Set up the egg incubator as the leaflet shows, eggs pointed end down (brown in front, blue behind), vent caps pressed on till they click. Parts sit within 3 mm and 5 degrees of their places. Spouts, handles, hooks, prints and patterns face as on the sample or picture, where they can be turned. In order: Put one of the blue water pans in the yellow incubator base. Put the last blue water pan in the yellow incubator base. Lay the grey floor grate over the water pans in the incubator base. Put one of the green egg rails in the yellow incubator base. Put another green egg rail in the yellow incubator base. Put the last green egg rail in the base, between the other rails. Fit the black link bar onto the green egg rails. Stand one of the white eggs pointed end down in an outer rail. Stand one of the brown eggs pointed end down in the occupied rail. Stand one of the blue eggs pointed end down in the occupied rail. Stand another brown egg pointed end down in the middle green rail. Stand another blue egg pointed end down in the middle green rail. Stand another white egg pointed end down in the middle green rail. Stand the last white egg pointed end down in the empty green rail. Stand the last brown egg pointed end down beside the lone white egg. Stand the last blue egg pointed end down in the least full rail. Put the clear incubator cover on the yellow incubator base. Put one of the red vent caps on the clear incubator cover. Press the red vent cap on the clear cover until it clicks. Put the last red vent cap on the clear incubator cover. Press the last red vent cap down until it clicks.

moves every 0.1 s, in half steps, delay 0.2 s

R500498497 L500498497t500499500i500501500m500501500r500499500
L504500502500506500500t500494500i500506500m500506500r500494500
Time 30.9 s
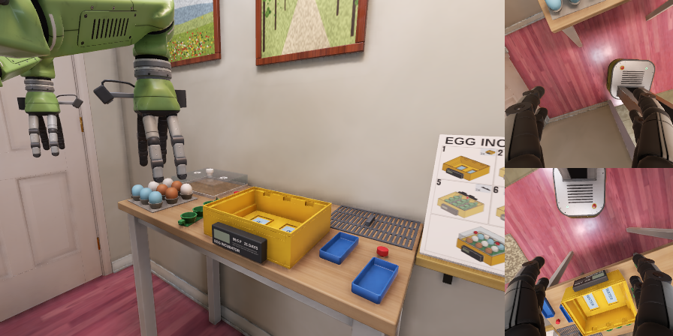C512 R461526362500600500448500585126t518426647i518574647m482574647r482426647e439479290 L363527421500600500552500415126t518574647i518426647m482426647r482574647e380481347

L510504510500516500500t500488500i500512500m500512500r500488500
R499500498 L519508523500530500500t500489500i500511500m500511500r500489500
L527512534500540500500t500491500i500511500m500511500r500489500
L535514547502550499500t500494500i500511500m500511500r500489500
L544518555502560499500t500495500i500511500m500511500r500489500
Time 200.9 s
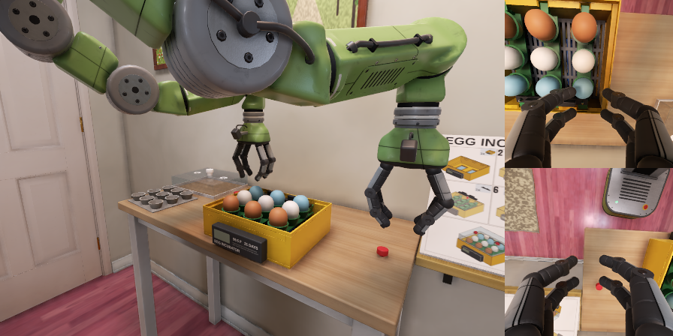C512 R565545347500600500415500553031t518476647i518523647m482524647r482476647e496487309 L502545431500600501418500558038t518527646i518473647m482473647r482527646e438492387

L466502543500488500500i500504499m500504499r500497500
L477504527t500495499i500509497m500509497r500492498
Lt500499500i500502500m500502500r500499500
Lt500496499i500505499m500505499r500495499
Lt500502501i500496502m500496502r500503502
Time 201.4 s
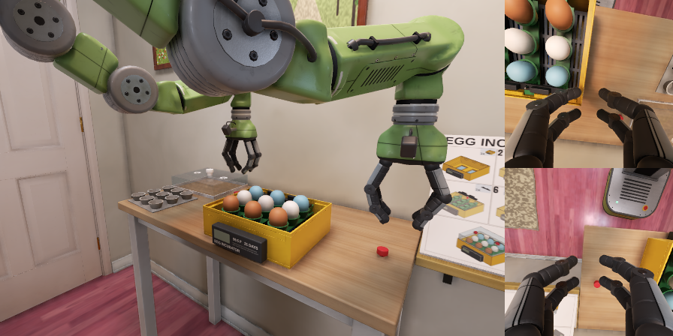C512 R565544348500600500414500551031t518476647i518523647m482524647r482476647e497487310 L494545442500600500413500550022t518520646i518483645m482482645r482519645e436491391

Li500496501m500496501r500503501
Lr500503501
R497500499
R497502499
R497504497
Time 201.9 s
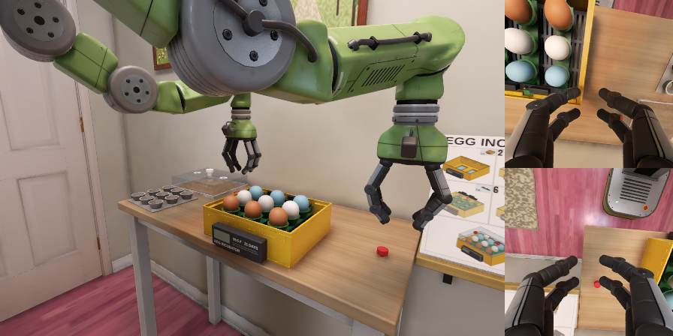C512 R565544348500600500414500551031t518476647i518523647m482524647r482476647e497487310 L494545442500600500413500550027t518522647i518479647m482479647r482521647e436491391

hold
hold
hold
B501501498
B510505490
B522510478
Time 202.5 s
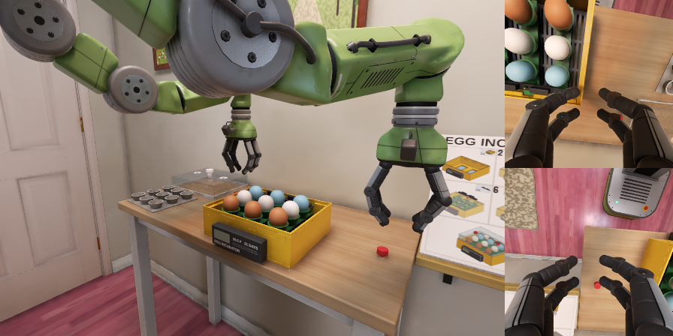C512 R565545347500600500414500551031t518476647i518523647m482524647r482476647e497487310 L494545442500600500413500550027t518522647i518479647m482478647r482521647e436491391

B533515468
B535516465
B530514471
R502500504 B517508484
hold
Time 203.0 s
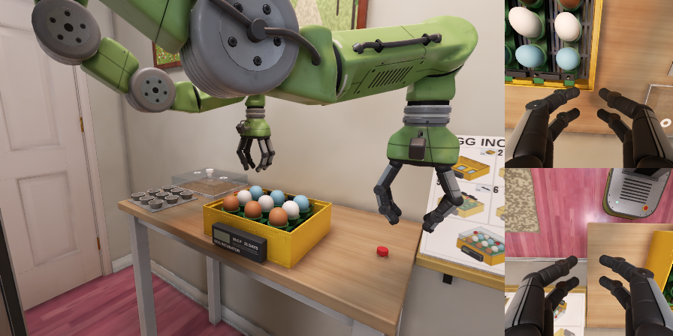C512 R570545348500600500419500558031t518476647i518523647m482524647r482476647e500487317 L507545448500600501418500557027t518522647i518479647m482478647r482521647e446491403

hold
hold
hold
hold
hold
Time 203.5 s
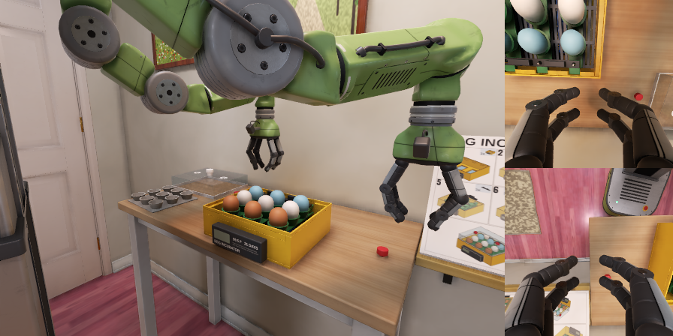C512 R572545348500600501420500560031t518476647i518523647m482524647r482476647e501487319 L511544449500600501419500559027t518522647i518479647m482478647r482521647e448491406

hold
hold
hold
hold
L484494512
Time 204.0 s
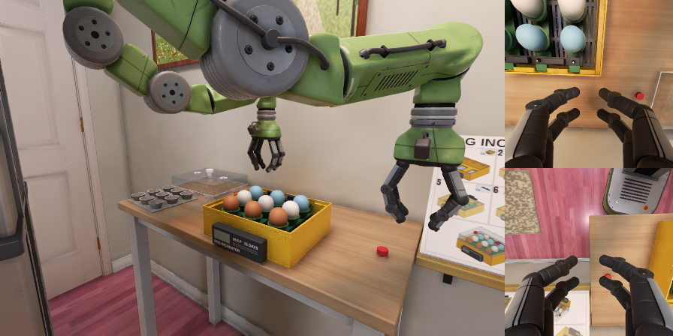C512 R574546350500600500420500560031t518476647i518523647m482524647r482476647e502487320 L513546451500600500419500559027t518522647i518479647m482478647r482521647e449491407

L472498532
L457504554
R500500504 L442506569
L430506576
L425506579
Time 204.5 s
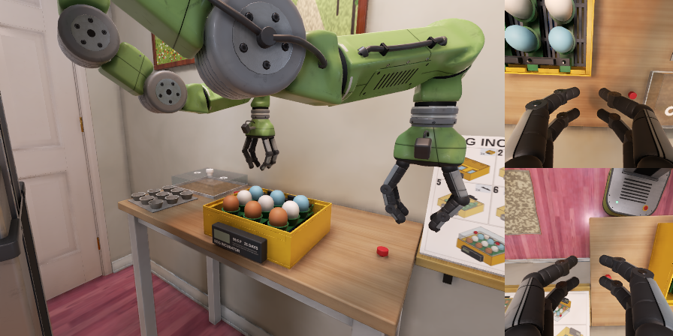C512 R573545349500600500420500560031t518476647i518523647m482524647r482476647e502487319 L507545456500600500419500559027t518522647i518479647m482478647r482521647e447491408

L423506580
L424504581
L426506581
L426508581
L426508581503498501500
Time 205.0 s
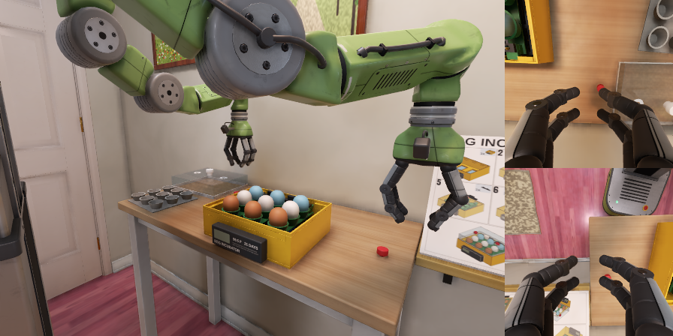C512 R573545349500600500420500560031t518476647i518523647m482524647r482476647e501487319 L489547477500600500419501559027t518522647i518479647m482478647r482521647e442491416

L424506581
L426504581
L426506581
L428510577
L434514571
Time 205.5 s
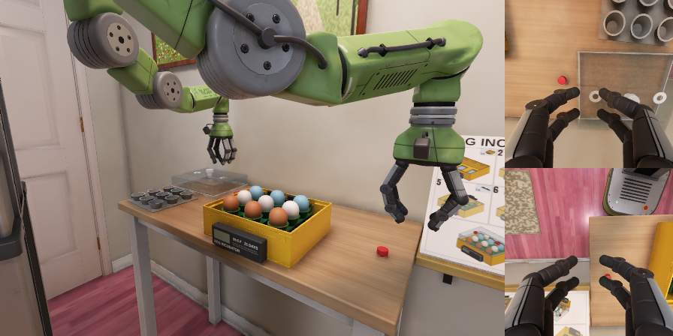C512 R573545349500600500420500560031t518476647i518523647m482524647r482476647e502487319 L469549499500600500419500558027t518522647i518479647m482478647r482521647e439488428

L453524551
L471528530
L485520511
hold
hold
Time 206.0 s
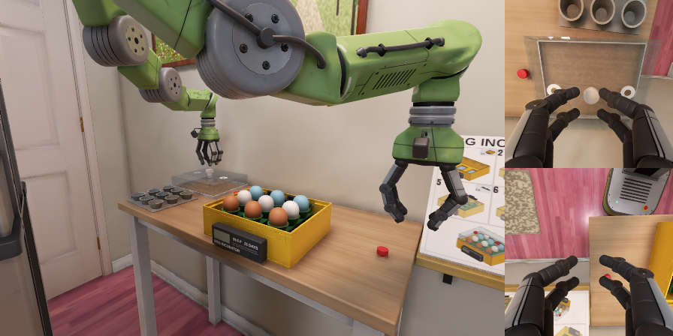C512 R573545350500600500420500560031t518476647i518523647m482524647r482476647e502487319 L455555515500600500419500558027t518522647i518479647m482478647r482521647e435483440

hold
L501498497
hold
L502500499
L503498501
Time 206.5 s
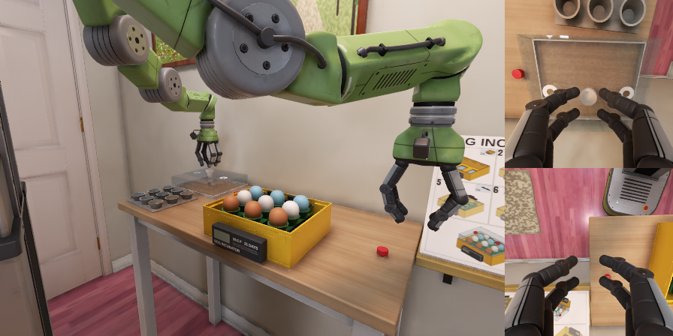C512 R573545349500600500420500560031t518476647i518523647m482524647r482476647e501487319 L455556515500600501419500558027t518522647i518479647m482478647r482521647e435483441

L502498499
hold
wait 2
L501510497
L501520497
L501526497
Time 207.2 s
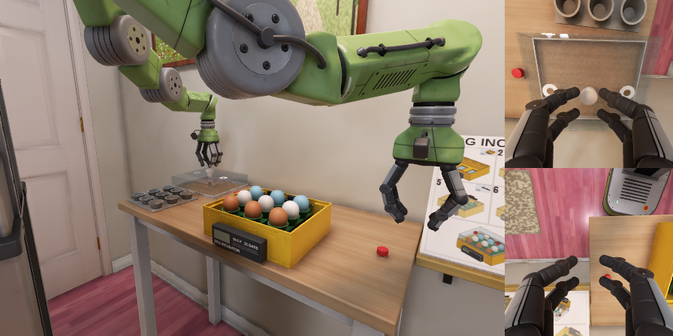C512 R573545349500600500420500560031t518476647i518523647m482524647r482476647e501487319 L455556516500600501419500558027t518522647i518479647m482478647r482521647e435483441

L499524498
L499520498
L499512498
L500506496
hold
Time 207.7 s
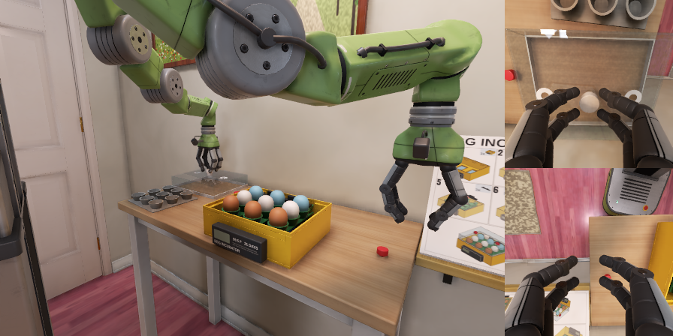C512 R573545349500600500420500560031t518476647i518523647m482524647r482476647e502487319 L455562516500600501419500558027t518522647i518479647m482478647r482521647e436484442

hold
L499498498t500497500i500503500m500503500r500497500
Lt500495500i500505500m500505500r500495500
Lt500495500i500505500m500505500r500495500
Lt500495500i500505500m500505500r500495500
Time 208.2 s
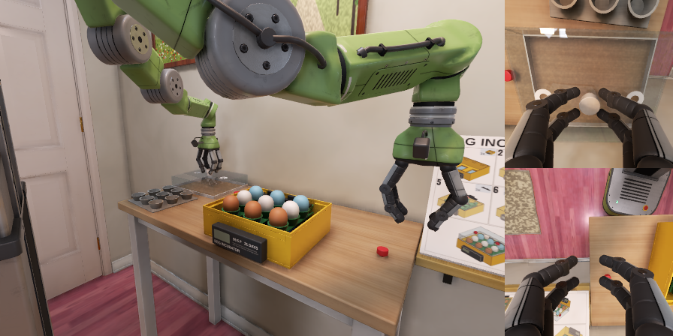C512 R573545349500600500420500560031t518476647i518523647m482524647r482476647e501487319 L455563516500600501419500558024t518520647i518480647m482480647r482520647e436484442

Lt500495500i500505500m500505500r500495500
Lt500495500i500505500m500505500r500495500
Lt500495500i500505500m500505500r500499500
Lt501500500i500505500m500501500
Li500506499
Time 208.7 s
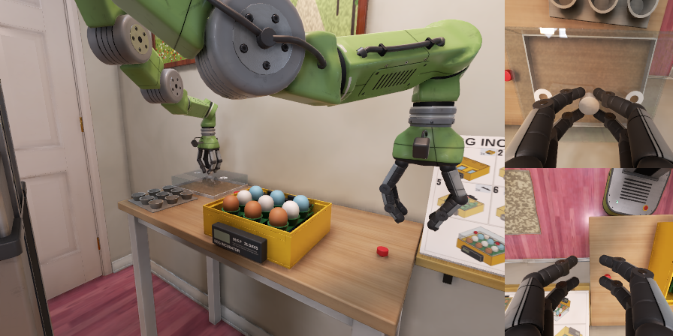C512 R573545349500600500420500560031t518476647i518523647m482524647r482476647e502487319 L455563516500600501419500558010t518513647i518487647m482486647r482514647e436484442

Lt500501499i500506499
Li500506499
Lt500495498i500506497m500507497r500492497
Lt500487495i500516492m500517492r500481492
Lt500481491i500525485m500526486r500472486
L499494498t500488495i500518490m500519491r500479490
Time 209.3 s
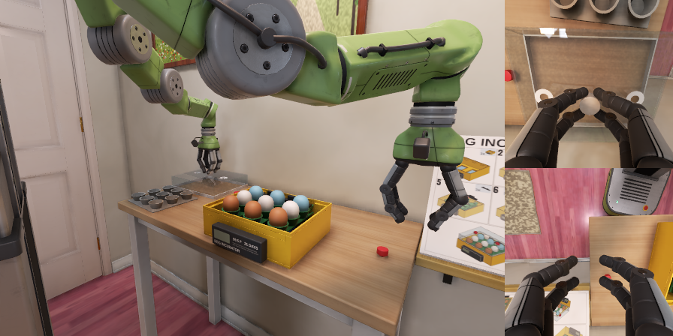C512 R573545349500600500420500560031t518476647i518523647m482524647r482476647e502487319 L455563515500600501419500558006t519513646i518491647m482488647r482515647e436484442

L501474497r500481491
L502452495500500500500i500517491
L509428479t499490495i500518490m500519491r500479490
L519414460t499488494i500521488m500521489r500476488
L533414436t499487494i500523487m500524488r500474487
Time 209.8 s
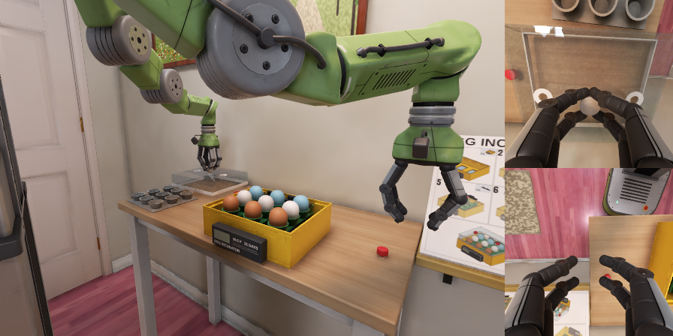C512 R573545350500600500420500560031t518476647i518523647m482524647r482476647e501487319 L456559515500600501419500558000t520507645i518494645m482491645r482513646e436484441

L542426419t499486493i500525486m500525487r500473486
L548444406r500472486e506502437
L553454402
L553466399
L553472399
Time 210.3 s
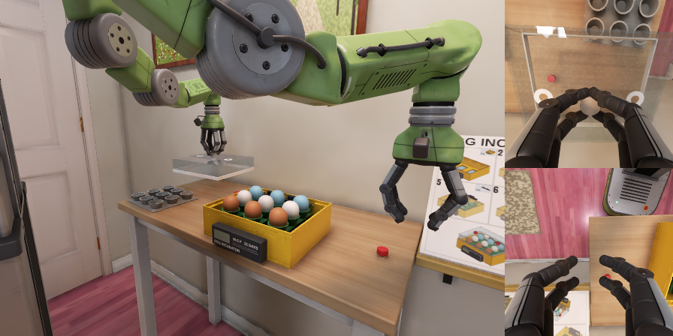C512 R573545349500600500420500560031t518476647i518523647m482524647r482476647e501487319 L464540499500600501419499558000t520506644i518494645m482493645r482512646e436486427

L554476396497502499500
L553480395
L553482395
L554482396
L556482395
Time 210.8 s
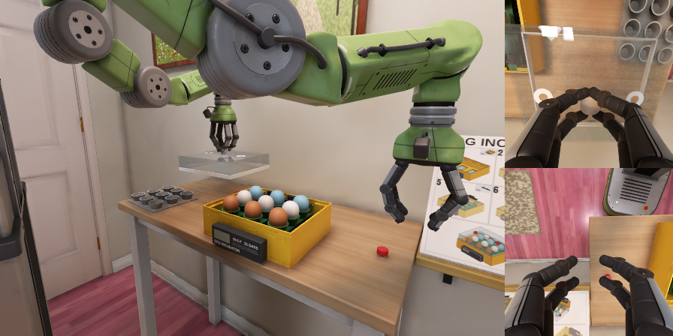C512 R573545349500600500420500560031t518476647i518523647m482524647r482476647e502487319 L478534473500600501419499559000t520506644i518495645m482493645r482512646e436488410

L554484396
L553484395
L553482395
L553484395
L554486396498502501500e507486480
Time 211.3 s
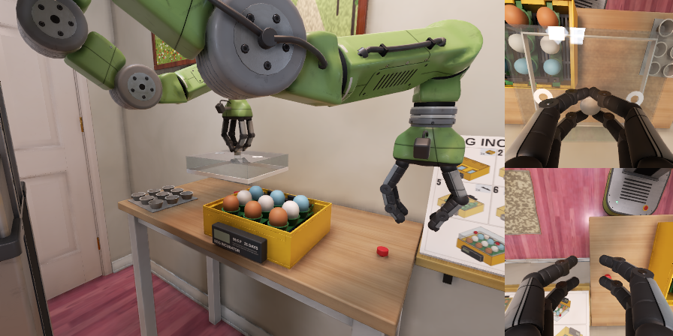C512 R573545349500600500420500560031t518476647i518523647m482524647r482476647e502487319 L492530447500600501419499559000t520506644i518495645m482493645r482512646e435489399

L554490396e511486482
L551498395e516494484
L550516401
L543532414
L529544440
